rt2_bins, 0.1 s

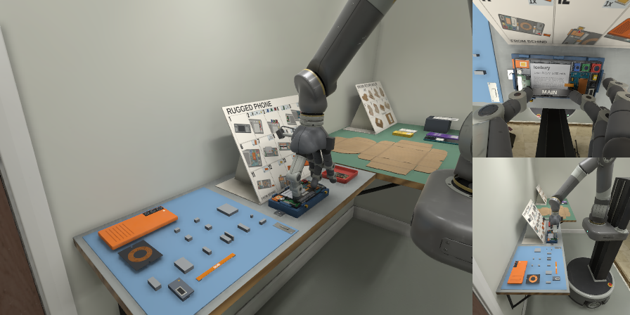R 428 17 858, 0 0 -100, -7 -100 0, 69, tips 0 -47 176, 30 100 173, 0 45 178, -30 104 172. Base. Camera 131 664 1183, 61 -72 -33, -76 -65 -1

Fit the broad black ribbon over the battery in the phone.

0 128 128 127 128 128 128 165 128 128 128 128 128 128 128 128 128 128 128 128 128 128 128
